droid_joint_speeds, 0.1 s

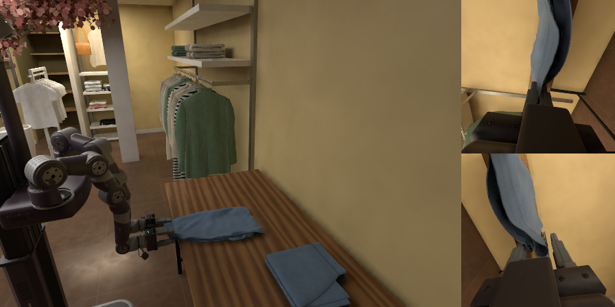R joints -32 100 49 37 33 -94 -86, 468 -82 28, 100 -3 -2, 2 -1 100, 50. L joints -30 104 43 39 28 -91 -87, 474 73 6, 100 -3 -7, -7 0 -100, 7. Torso joints 862. Base. Camera 370 -1205 877, 32 88 -36, 94 -34 -1

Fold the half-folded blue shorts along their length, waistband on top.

[-0.05, -0.08, -0.02, 0.05, 0.13, 0.18, -0.02, 0.42, 0.00, 0.00, 0.00, 0.00, 0.00, 0.00, 0.00, 0.93, 0.000, 0.000, 0.000, 0.00]
